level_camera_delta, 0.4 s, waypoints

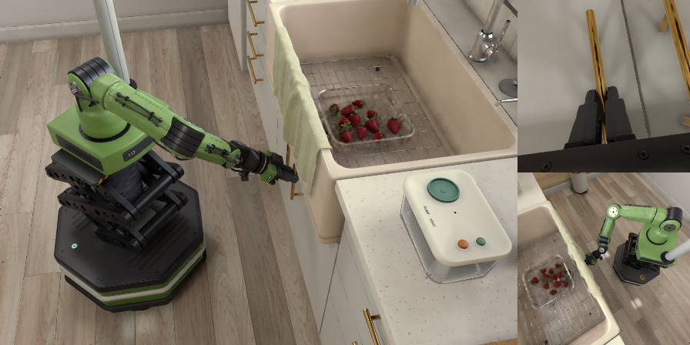R 122 1229 1095, 81 57 12, -15 0 99, 12. Camera 1779, 1 74 67, 100 -1 0

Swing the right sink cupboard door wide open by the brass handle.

R472501491500494502488
